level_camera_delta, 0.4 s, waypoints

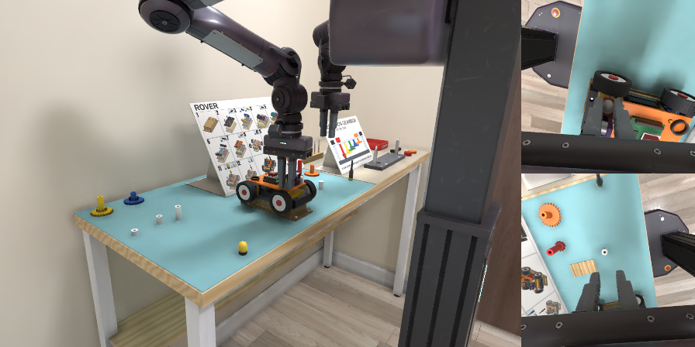R 203 182 1018, 0 100 0, 65 0 -76, 21. L 67 271 806, 0 100 0, -87 0 49, 13. Base. Camera 364, 0 29 96, 100 -1 0

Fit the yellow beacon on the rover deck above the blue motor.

R500500500 L500498500500500500515 B500500500
